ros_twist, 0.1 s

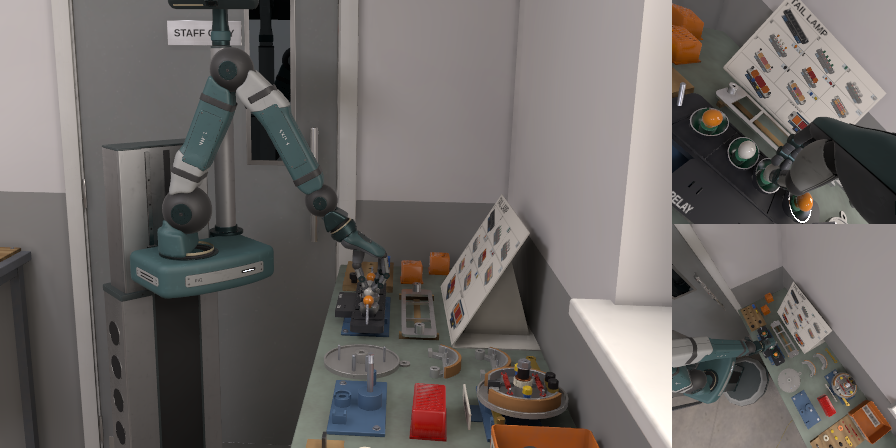R 337 327 71, 0 1 -100, 67 74 1, 5, tips 15 38 124, 24 57 126, 7 59 126. Base. Camera 1625 -812 627, -76 61 -23, 62 78 1

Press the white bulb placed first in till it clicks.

twist: {linear: {x: 0.003, y: -0.003, z: 0.035}, angular: {x: 0.00, y: 0.00, z: 0.00}}
gripper: {position: 0.004}
thumb: {thumb_x: 0.000, thumb_y: 0.000, thumb_z: 0.000}
index: {index_x: 0.000, index_y: 0.000, index_z: 0.000}
middle: {middle_x: 0.000, middle_y: 0.000, middle_z: 0.000}
cmd_vel: {linear: {x: 0.000, y: 0.000}, angular: {z: 0.00}}
